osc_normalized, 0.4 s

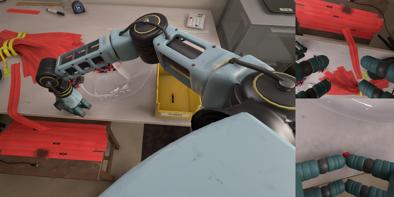R 513 -15 5, -2 3 -100, -89 -45 0, 0, tips 19 -6 109, 19 9 109, -19 7 108, -19 -7 108. L 529 226 253, 26 -11 -96, 54 84 5, 36, tips 19 26 110, 19 -26 111, -19 -26 110, -19 26 110. Camera 116 -35 563, 39 -36 -85, -66 -75 1

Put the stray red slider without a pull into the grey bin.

[-0.108, -0.247, 0.282, 0.000, -0.001, 0.006, 1.00, 0.000, 0.000, 0.000, 0.000, 0.000, 0.000, 0.000, 0.000, 0.000, 0.000, 0.000, 0.000, 0.000, 0.000, 0.000, 0.000, 0.000, 0.000, 0.35, 0.000, 0.000, 0.000, 0.000, 0.000, 0.000, 0.000, 0.000, 0.000, 0.000, 0.000, 0.000]
